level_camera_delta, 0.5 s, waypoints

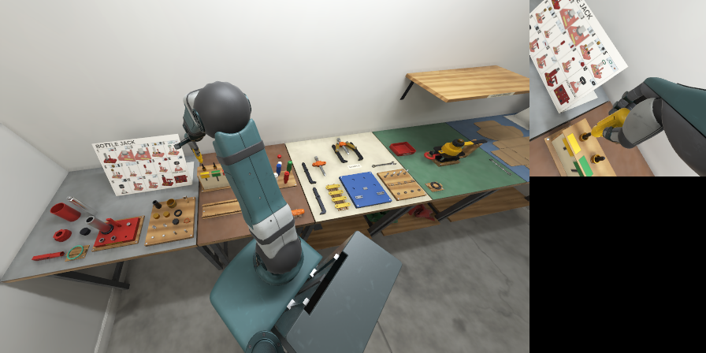R -324 586 610, 0 100 0, -58 0 82, 19, tips 15 29 124, 22 62 126, 5 63 125. Base. Head -46 52. Camera 866, 0 79 62, 100 0 0

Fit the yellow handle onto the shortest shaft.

R499520501500500500485t503525491i498482493m500492497 B500500500 E501500
